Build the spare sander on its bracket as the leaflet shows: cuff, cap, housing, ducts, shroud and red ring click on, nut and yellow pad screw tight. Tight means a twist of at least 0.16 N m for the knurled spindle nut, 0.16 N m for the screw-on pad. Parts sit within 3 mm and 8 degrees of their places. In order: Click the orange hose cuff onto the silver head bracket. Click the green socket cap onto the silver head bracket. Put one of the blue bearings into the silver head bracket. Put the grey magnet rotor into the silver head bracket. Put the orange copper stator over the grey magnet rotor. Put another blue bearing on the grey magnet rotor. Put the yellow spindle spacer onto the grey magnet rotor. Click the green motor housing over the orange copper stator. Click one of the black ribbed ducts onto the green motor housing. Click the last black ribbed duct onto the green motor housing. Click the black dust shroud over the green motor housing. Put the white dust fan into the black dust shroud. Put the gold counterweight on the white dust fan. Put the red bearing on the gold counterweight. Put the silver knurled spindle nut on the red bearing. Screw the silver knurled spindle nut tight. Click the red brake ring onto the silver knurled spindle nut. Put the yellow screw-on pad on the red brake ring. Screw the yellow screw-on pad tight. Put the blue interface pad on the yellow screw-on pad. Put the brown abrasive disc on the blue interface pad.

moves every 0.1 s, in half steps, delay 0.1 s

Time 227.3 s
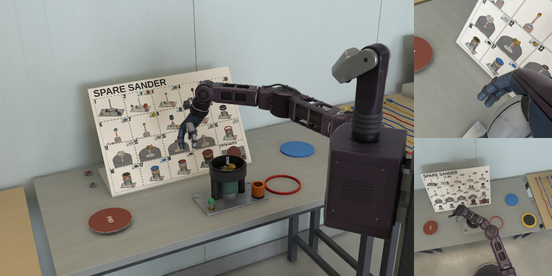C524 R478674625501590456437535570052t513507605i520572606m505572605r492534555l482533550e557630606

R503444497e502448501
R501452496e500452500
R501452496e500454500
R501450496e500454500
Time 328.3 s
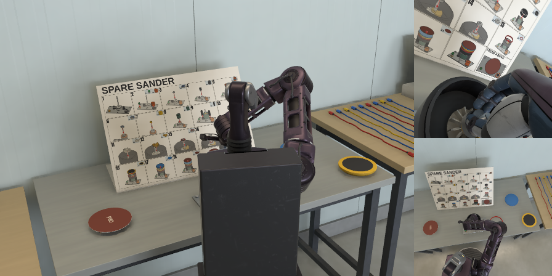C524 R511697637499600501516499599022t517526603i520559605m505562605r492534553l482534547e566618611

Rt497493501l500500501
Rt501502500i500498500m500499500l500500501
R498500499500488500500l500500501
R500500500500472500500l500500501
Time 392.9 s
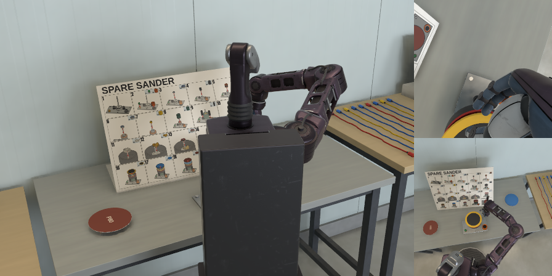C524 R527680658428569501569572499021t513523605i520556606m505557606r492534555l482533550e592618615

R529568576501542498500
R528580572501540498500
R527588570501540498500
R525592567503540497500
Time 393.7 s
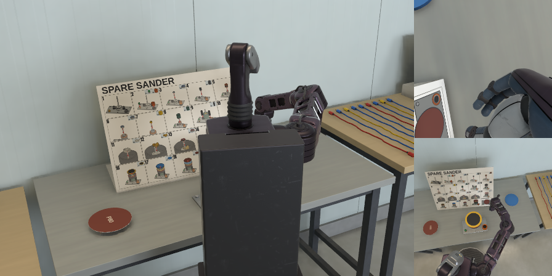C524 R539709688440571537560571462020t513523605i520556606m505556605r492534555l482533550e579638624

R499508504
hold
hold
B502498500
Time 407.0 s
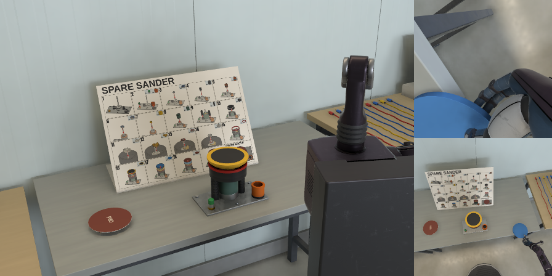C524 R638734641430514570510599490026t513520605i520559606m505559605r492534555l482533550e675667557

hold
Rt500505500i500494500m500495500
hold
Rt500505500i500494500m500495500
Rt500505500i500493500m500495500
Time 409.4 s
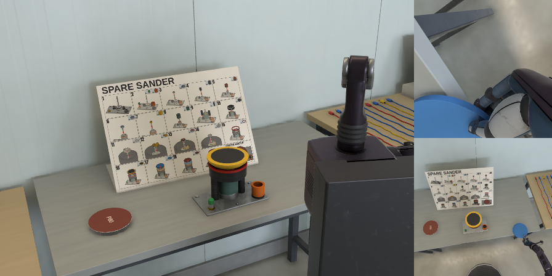C524 R638733641430513570509599491003t512530605i521545606m505547605r492534549l482534544e675667557

R498448499507500506500
R498438499509500507500
R499442498509500507500r500501499l500500499
R498454499507500506500
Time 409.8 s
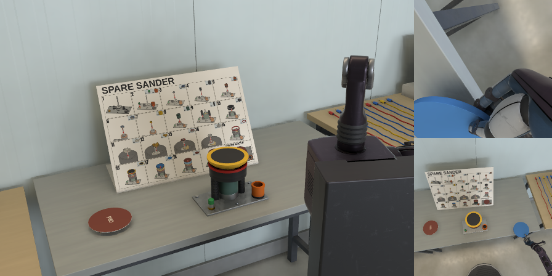C524 R638723642430507571505600495003t512530605i521545606m505547605r491535548l482535543e679663555

R499468498503500505500
R496484499
hold
R498498499
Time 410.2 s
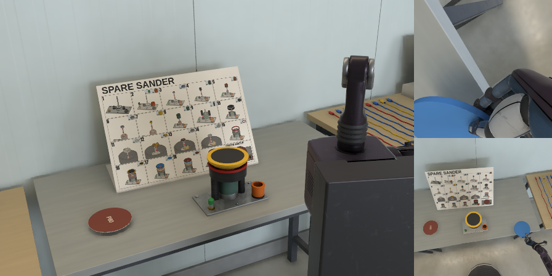C524 R638717641430504571503600497003t512529605i521545606m505547605r491535547l481535543e681660553

hold
R499498498502500501500
hold
hold
hold
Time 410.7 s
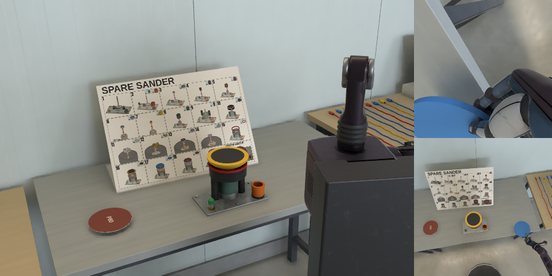C524 R638717641430503571502600498003t512529605i521545606m505547605r491535547l481535543e681660553

R499486496499496498500e504484501
R502468492499492498500e509476498
R506438487499484498500e517462490
R508418479497478497500
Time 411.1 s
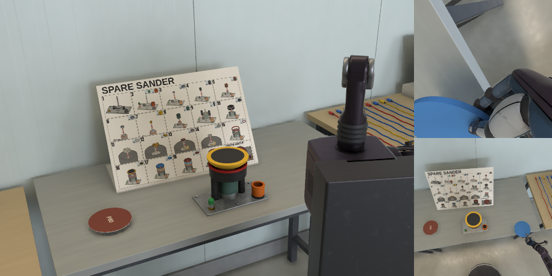C524 R638715641428504569503600497003t512529605i521545606m505547605r491535547l481535543e682658553

R511402476497474495500t505523490i496487494r500501500
R511398476497472495500
R511398476497472495500
R510404480497474497500
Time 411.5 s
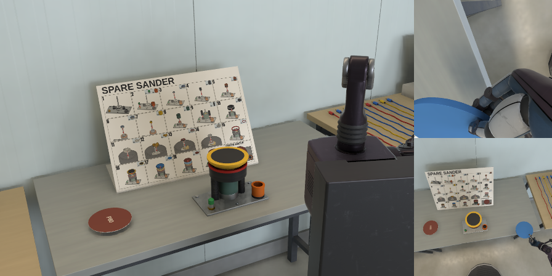C524 R640697636418508557507600496003t512529605i523543606m505547605r492536547l481535543e686649549

R507426483497478497500
R503448488499486498500
R500474494501492498500
hold
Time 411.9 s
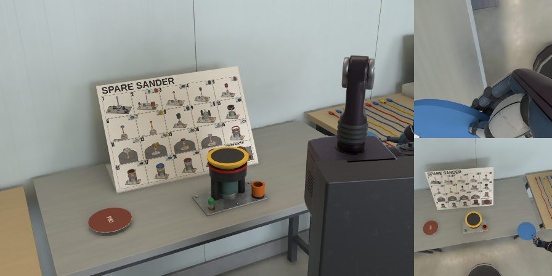C524 R642683633411511544510599495003t512529605i523543605m505547605r492536547l481535543e687644547

hold
hold
Rt506524490
B500505500
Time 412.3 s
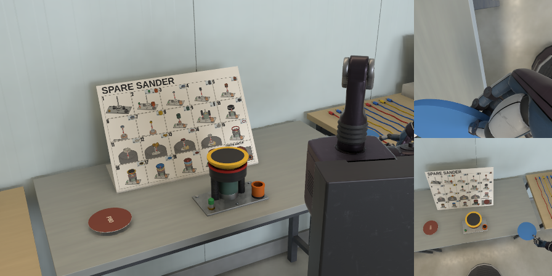C524 R642681632410511543510599496003t512529605i523543605m505547605r492536547l481535543e687644547

B501513500
B501523500
B502532500
R492498498 B502541501
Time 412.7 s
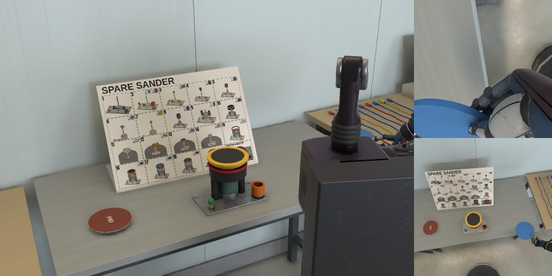C524 R638681632410510543510599496003t512529605i523543605m505547605r492536547l481535543e683644547

Rt507524490i493488495 B502549501
B502557500
B503563500
Ri502487495m500494497 B504567500
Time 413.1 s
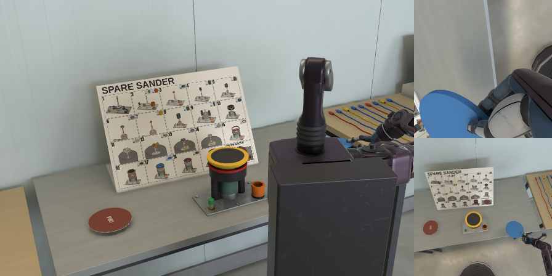C524 R615681631410511543510599496002t516530605i514546606m505544604r492536547l481535543e663644547

Rt501523490i504486495m500496498 B504570501
B503573501
Rt498522490i497483493 B503573501
B503573500
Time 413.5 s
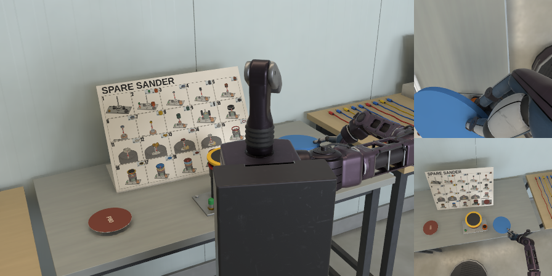C524 R585682631410511543510599496003t517530605i522546607m505546605r492536547l481535543e635644546

B504571500
Ri494487494m499491495 B503567501
B503563501
B503555500
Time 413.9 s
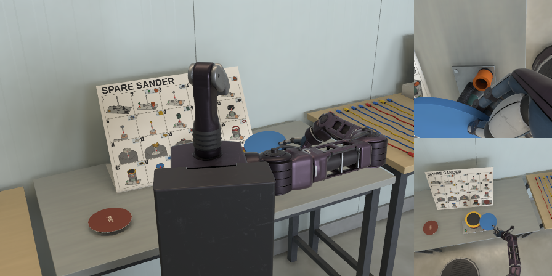C524 R556681630410511542510599496003t513528605i523543605m505547605r492536547l481535543e605644545

B503549500
B502541500
B501533500
B501523500
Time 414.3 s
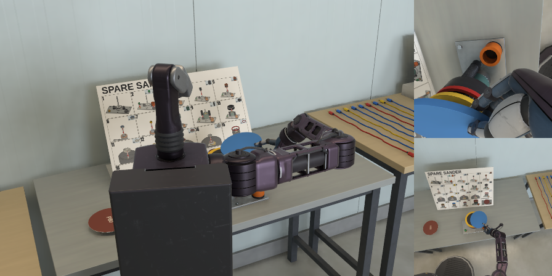C524 R536681629410511542510599496003t513528605i523542605m505547605r492536547l481535543e584644544

B501514501
hold
hold
hold
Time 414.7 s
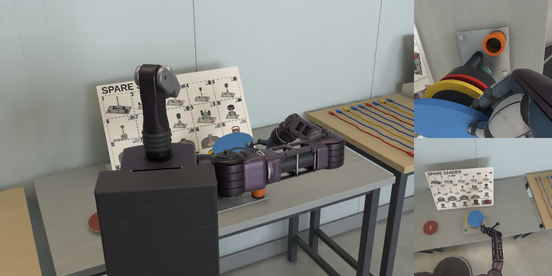C524 R531681629410511542510599496003t513528605i523542605m505547605r492536547l481535543e577644544

hold
R494498498500500500500t504525490m500492497
R494498498
hold
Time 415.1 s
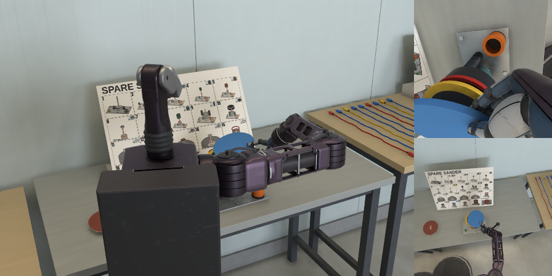C524 R531681629410511542510599496003t513528605i523542605m505547605r492536547l481535543e577644544

hold
R504510499
R509518498500502500500
R507516498
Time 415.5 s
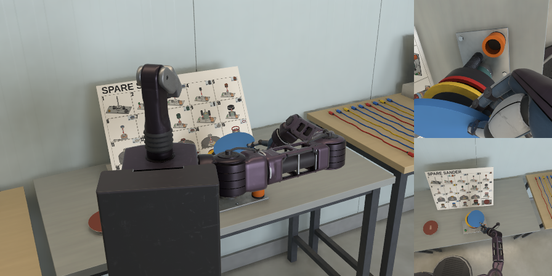C524 R532682629410511542510599496003t513528605i523542605m506547605r492536547l481535543e577644544

hold
hold
Rt505525489i493488494m499491495
hold
hold
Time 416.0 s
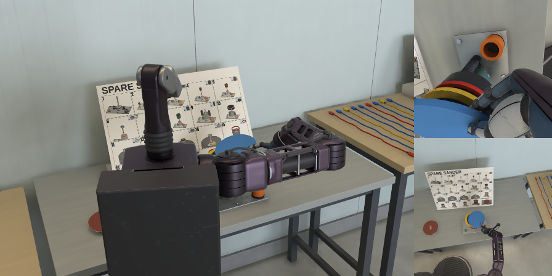C524 R533684629410510543509599495003t513528605i523542605m506547605r492536547l481535543e577645544

R495502496496500505500
R494508492491500512500
R492516485482500520500
R492522483479500525500
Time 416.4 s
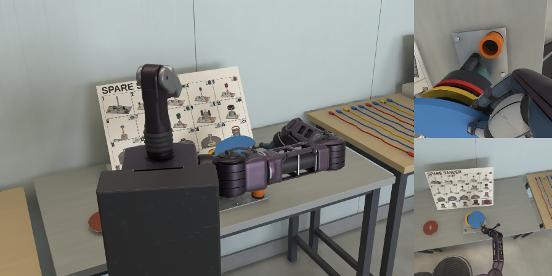C524 R532685628410508543506600493003t513528605i523542605m506546605r492536547l481535543e577646544

R492524483480500526500
R493522488485500519500
R494518492491500510500
R495512495
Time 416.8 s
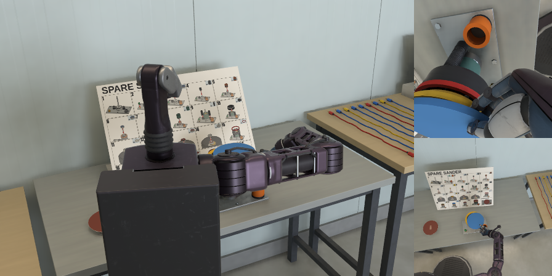C524 R531689626409500543490597480003t513528605i523542605m506546605r492536547l481535543e576649546

R499506498
hold
hold
hold
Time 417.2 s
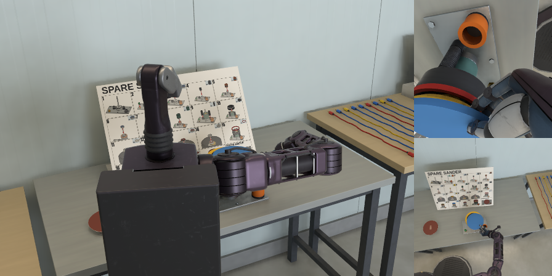C524 R531691625409499542488597478003t513528605i523542605m506546605r492536547l481535543e576650546

Rt503514496i496494498m500496499
Rt501500500i500499500m500499500
Rt500498500i501502500m500502500
Rt500496499i502506500m500504499
Rt500493499i502512500m500509500r500500501l500500501
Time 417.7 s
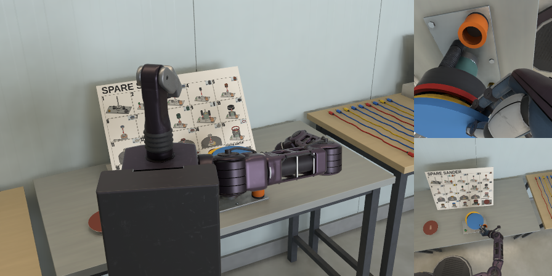C524 R531691625409499542489597478007t514526605i523543606m506547605r492536547l481535543e576650546

Rt499494499i499513499m500509500r500498505l501497503
Rt499498500i498508499m499506500r500499503l500499503
Rt499502500i496503500m499501500r500498505l501499505
Rr500499504l500500504
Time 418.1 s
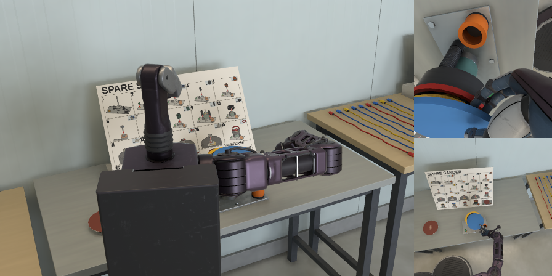C524 R531691625409499542489597478023t513520604i523555605m506557605r492535551l482533545e576650546

Rr500499504
Ri499500500r500500502l500499502
Rr500500501l500500501
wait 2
R508498494
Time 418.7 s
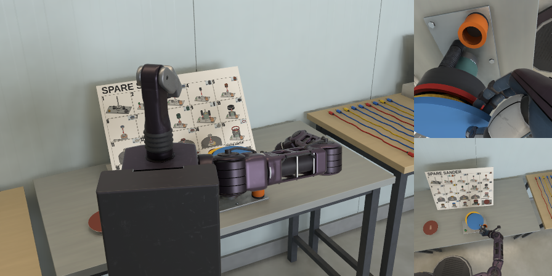C524 R531691625409499542489597478020t513523604i520556605m505556605r492534555l482533550e576650546

R518498488
R526496482503500497500
R525494478508500492500
R514488479517500484500
